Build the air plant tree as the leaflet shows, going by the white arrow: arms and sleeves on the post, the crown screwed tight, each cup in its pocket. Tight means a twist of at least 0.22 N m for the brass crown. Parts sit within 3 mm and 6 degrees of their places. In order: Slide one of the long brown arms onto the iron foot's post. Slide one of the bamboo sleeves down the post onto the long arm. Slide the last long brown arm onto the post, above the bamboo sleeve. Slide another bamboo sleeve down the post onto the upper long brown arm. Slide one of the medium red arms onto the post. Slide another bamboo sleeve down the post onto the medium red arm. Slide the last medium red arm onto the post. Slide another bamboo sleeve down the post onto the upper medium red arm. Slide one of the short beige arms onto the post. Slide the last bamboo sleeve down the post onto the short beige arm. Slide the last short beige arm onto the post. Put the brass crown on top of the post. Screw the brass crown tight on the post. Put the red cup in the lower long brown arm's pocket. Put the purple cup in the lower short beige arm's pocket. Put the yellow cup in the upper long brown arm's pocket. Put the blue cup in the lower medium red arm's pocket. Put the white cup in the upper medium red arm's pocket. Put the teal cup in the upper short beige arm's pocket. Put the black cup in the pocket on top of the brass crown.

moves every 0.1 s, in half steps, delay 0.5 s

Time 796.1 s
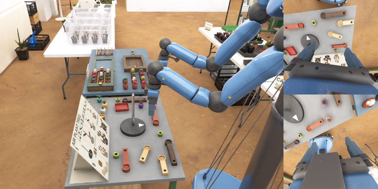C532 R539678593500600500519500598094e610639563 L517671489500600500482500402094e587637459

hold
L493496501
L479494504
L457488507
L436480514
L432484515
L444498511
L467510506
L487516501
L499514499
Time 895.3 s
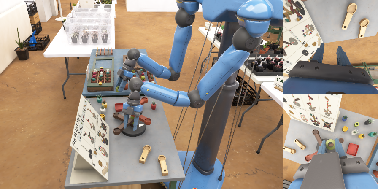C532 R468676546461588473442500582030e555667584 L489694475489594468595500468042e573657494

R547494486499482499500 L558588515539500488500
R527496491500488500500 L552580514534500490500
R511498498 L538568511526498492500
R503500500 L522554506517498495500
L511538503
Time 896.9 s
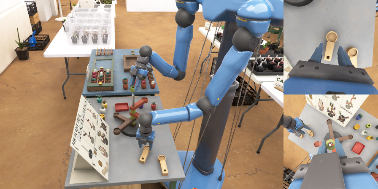C532 R490671538469588464424500565030e564668588 L511732481505598517595500470048e585662487

R501526499
R500532500
R500552500
R501568501
R501568501
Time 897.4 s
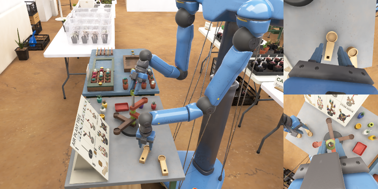C532 R490678538470588464424500565030e568668590 L511732481505598517595500470048e585662487

R501558499
R500540500
R501524501
R500510500
hold
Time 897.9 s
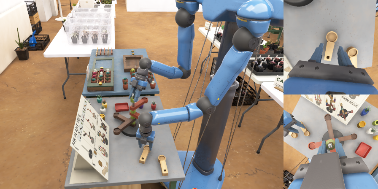C532 R490692538470589465424500565030e574667593 L511732481505598517595500470048e585662487

hold
hold
R500500500499500499515 L500514500
L500528500500502500500
L500542500
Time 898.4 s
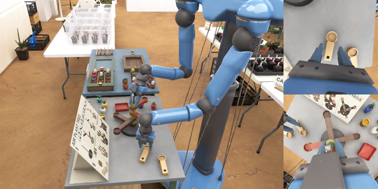C532 R490700538469588464424500565030e577666594 L511732481505598517595500470048e585662487

L500550500500500500500
L500542500
L499526499
L500512500
hold
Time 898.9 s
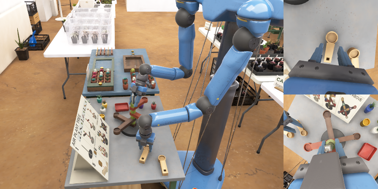C532 R490700538470588464424501565030e577667594 L511738481505598517595500469048e584662487

hold
L500500500500500500469
hold
hold
hold
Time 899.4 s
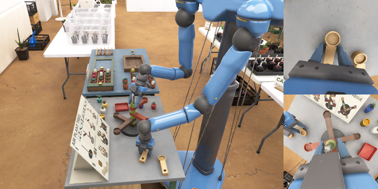C532 R490700538470588464424501565045e577667594 L511745481505598517595500469048e581661486

hold
hold
hold
hold
R504488504 L500486500
R510474510 L500472500
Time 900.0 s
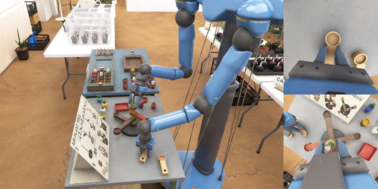C532 R490700538470588464424501565045e577667594 L511745481505598517595500469029e581661486

R516456520 L498450504500498500500
R520442530 L495430510500492500500
R513438546501506499500 L482416528500478500500
R498448562501516499500 L469410546501464499500
R472480567501532499500 L459416558500454497500
R447512563503548497500 L454422565500450500500
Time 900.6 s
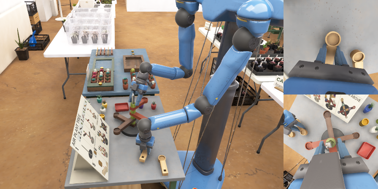C532 R492694540470588464424501565045e578666594 L510739481505598517595500470029e584661487

R433532555504558496500 L454426568500450500500
R431540549504564496500 L455426569501452499500
R429544544504564496500 L454424571501454499500
R428546543503560494500 L457426574500456500500
R424550544502552490500 L458424575501460501500
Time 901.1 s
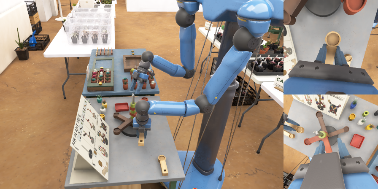C532 R489685554465589470437501578045e580666592 L503718492500599517600500500029e583661489

R418552544502540487500 L458424578501462501500
R418552541502518484500 L459424579500462500500
R422550537501498480500 L462426582500464500500
R430546533501484477500 L466430584500466500500
R441542528501476480500 L473438580500470500500
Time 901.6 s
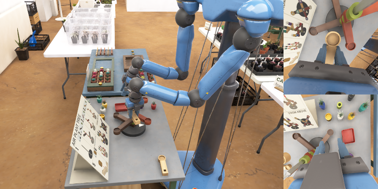C532 R470697566460592495488500599045e569668589 L491697512493599515591500542029e574657496

R457536521502480487500 L488456572501476501500
R471532513503486492500 L502476561501484501500
R487526507502492496500 L509488544500490500500
R497518500 L508494526
R501510499 L505498511
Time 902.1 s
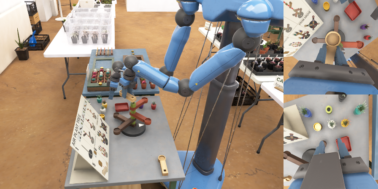C532 R447712577479598498490500600045e539664585 L479676536488599512569500572029e559646509

hold
hold
hold
L499508499501498501500
L499518499
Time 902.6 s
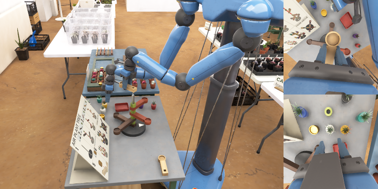C532 R443718579483599497483500599045e533662585 L480672547486599510563500578029e558643515

L500524500
L501524499
L500522500
L500522500
L500520500
L500516500
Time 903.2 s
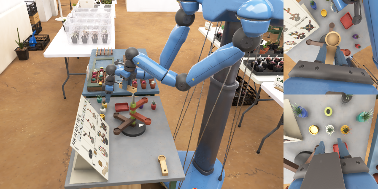C532 R444719579483599497484500599045e533663585 L480675547486598511562500579029e559644514

L500508500
hold
hold
L500516500
L500534500
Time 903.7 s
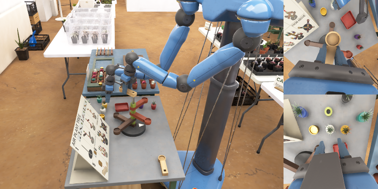C532 R443719579483599497484500599045e533663585 L480681547486598511562500579029e560646514

L500548500
L500552500
L500542500
L500526500
L500512500
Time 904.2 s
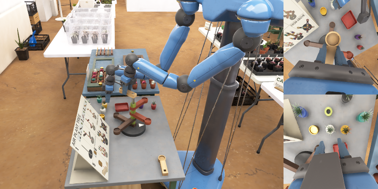C532 R444719579483599497484500599045e533663585 L480683547486598511562500579029e561646514

hold
hold
L500502500500500500513
hold
hold
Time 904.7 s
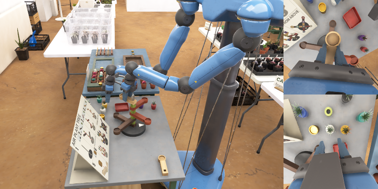C532 R444719579483599497484500599045e533663585 L480695547486598511562500579029e562647513

hold
hold
L500498500
hold
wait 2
R484498498500502500506 L501486499
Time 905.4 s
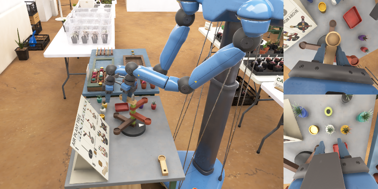C532 R444719579483599497484500599045e533663585 L480696547486598511562500579042e562648513

R465496497500504503500 L504470496
R437490494500506506500 L507448493
R414486490500508508500 L506432486
R407486491498508510500 L495428466501496499500
R417488493497506508500 L483436444
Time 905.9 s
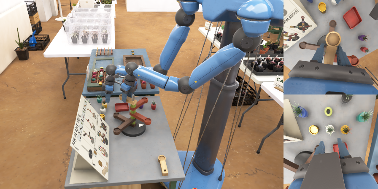C532 R442718579483599497484500599045e532662585 L480694547486598511562500579042e562648513

R441490495500506506500 L476456421499500499500
R465492497501504504500 L475478409499504499500
R486496497 L484500419
L492516442
L498522472
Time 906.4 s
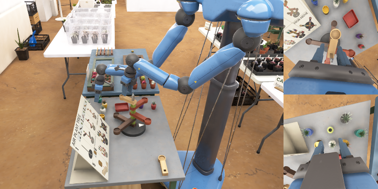C532 R423716577477597498490500600051e518656584 L480679541486598511561500580042e561647512

L502520493
hold
L500504500
hold
hold
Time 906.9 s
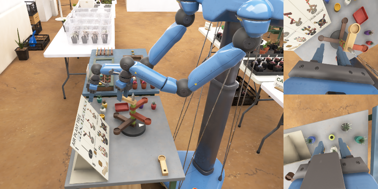C532 R416715576475597498492500600051e510651583 L475678521487598511562499578042e558646503

R500500500 L500500500
R500508500e500510500 L501508501e500510500
R500524500e500526500 L501524501e500526500
R500540500e500538500 L500540500e501540499
R500548500e500542500 L499550499e503544500
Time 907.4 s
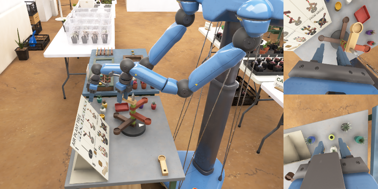C532 R416715576474597498492500600051e511651583 L475680521486598511562500579042e558646502

R500550500e500542500 L500550500e503544500
R500546500e500542500 L500546500e503544500
R500538500e500542500 L500538500e500542500
R500526500e501542501 L500526500e497540500
R500512500 L500510500
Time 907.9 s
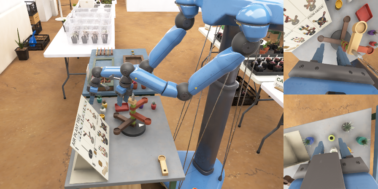C532 R416722576475597498492500600051e510655583 L475686521486598511562500579042e558651502

hold
hold
R503500500 L503502500
hold
hold
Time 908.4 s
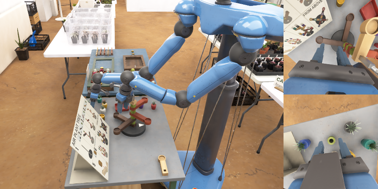C532 R416732576475597498492500600051e510668583 L475697521487598511562500579042e558664502

hold
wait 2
R500512500499500501500
R500528500
R500544500
R500550500
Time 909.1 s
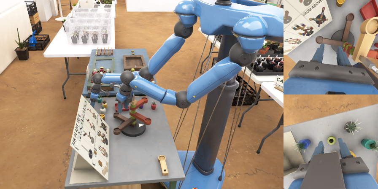C532 R416732576474597498492500600051e510668583 L475697521486598511562500579042e558664502

R501542499
R501526499
R501512501
R501502501
hold
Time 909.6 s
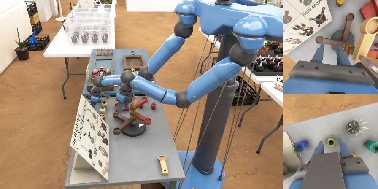C532 R416739576474597498492500600051e510667583 L475697521486598511562500579042e558664502

R500498500500500500469
R500500500
hold
hold
hold
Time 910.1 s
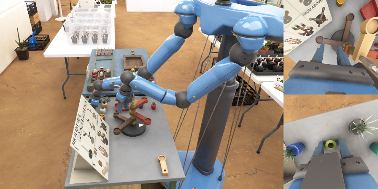C532 R416745576474597498492500600051e508666583 L475697521486598511562500579042e558664502

hold
hold
hold
R500490500 L507506493500504500506
R500478500 L517516484500506500500
R501460499 L534532469499512499500
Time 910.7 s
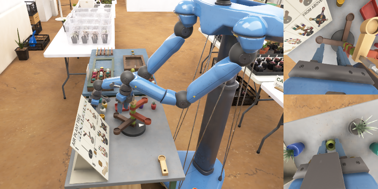C532 R416745576474597498492500600030e508666583 L475697521486598511562500579042e558664502

R503444497 L545546455497518497500
R514434492500498500500 L555556445496522498500
R526430484500494500500 L560562438494524497500
R543438473500488500500 L563566435496524496500
R556450469499484499500 L564564437496524496500
R556460472500486497500 L560562441494522497500
